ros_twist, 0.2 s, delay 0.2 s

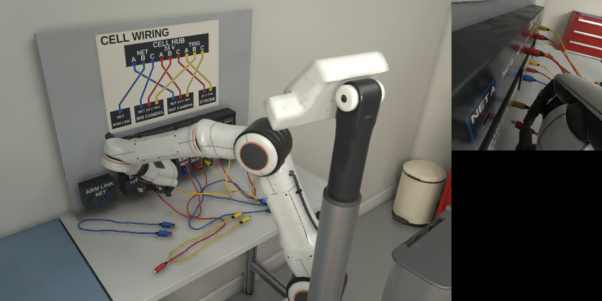R 668 89 48, 40 -3 -92, -8 -100 0, 0, tips 25 53 155, 26 79 157, 9 65 88, -14 62 79, -32 60 71. Base. Camera -317 573 772, 69 -55 -47, -62 -79 1

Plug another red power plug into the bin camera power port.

twist: {linear: {x: 0.006, y: -0.003, z: -0.005}, angular: {x: 0.00, y: -0.03, z: 0.26}}
gripper: {position: 0.000}
thumb: {thumb_x: 0.000, thumb_y: 0.009, thumb_z: -0.004}
index: {index_x: 0.000, index_y: -0.005, index_z: -0.005}
middle: {middle_x: 0.000, middle_y: -0.005, middle_z: 0.004}
ring: {ring_x: 0.000, ring_y: 0.000, ring_z: 0.000}
little: {little_x: 0.002, little_y: -0.005, little_z: 0.005}
cmd_vel: {linear: {x: 0.000, y: 0.000}, angular: {z: 0.00}}
